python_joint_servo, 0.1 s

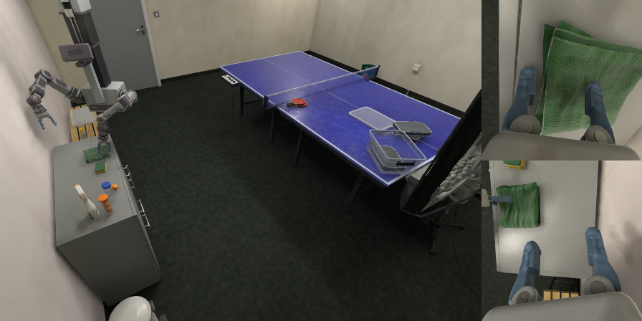R joints 156 24 21 91 15 -46 -53, 484 -192 275, 35 35 -87, 70 -71 0, 57. L joints 112 18 55 96 49 -4 21, 453 94 37, 28 -13 -95, 50 -83 26, 62. Torso joints 454. Base. Camera 1951 1124 1227, -76 1 -65, 0 100 1
right.servo_j([2.724, 0.415, 0.364, 1.590, 0.269, -0.808, -0.933])
right.gripper.move(0.057)
left.servo_j([1.963, 0.321, 0.961, 1.684, 0.864, -0.064, 0.359])
left.gripper.move(0.062)
torso.move(0.454)
base.move(0.000, 0.000, 0.000)

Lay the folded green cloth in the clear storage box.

left.servo_j([1.916, 0.302, 0.947, 1.660, 0.837, -0.028, 0.369])
left.gripper.move(0.052)
